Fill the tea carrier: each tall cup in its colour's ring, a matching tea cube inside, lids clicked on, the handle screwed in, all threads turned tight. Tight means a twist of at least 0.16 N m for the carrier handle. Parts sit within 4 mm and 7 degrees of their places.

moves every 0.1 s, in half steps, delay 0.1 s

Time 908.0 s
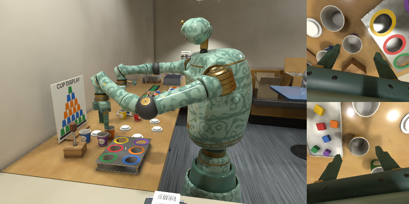C516 R449605598500600500511500401078e505552644 L439603501500600500548500412078e495566458

L490518513
L498508503500500500500
hold
L502498501
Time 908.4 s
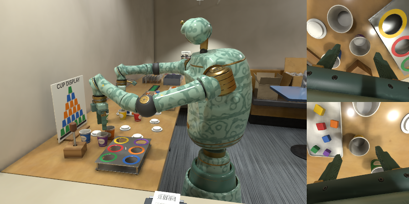C516 R449605598500600500511500401078e505552644 L436607504500600500548500412078e494566464

L502500501
L502510497
L502522494
L502536491
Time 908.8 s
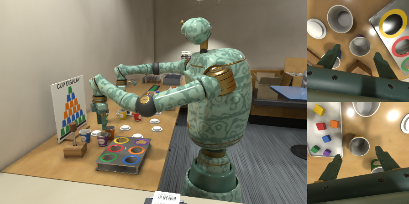C516 R449605598500600500511500401078e505552644 L436607504500600500548500412078e494567464

L502546491
L502544494
L501532498
L502518501
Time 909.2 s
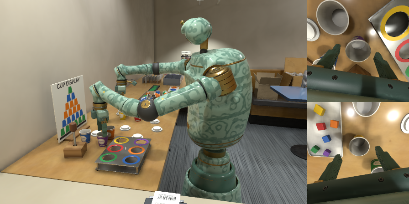C516 R449605598500600500511500401078e505552644 L436616503500600500548500412078e496571463

L502508501
hold
hold
L500500500500500500469
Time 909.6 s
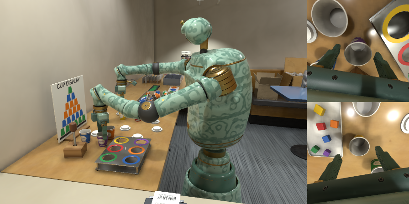C516 R449605598500600500511500401078e505552644 L436618503500600500548500412078e497572464

hold
hold
hold
hold
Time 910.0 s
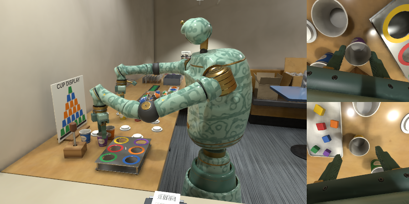C516 R449605598500600500511500401078e505552644 L436619503500600500548500412054e496572464

hold
hold
hold
L503498500500500500496
L503496500
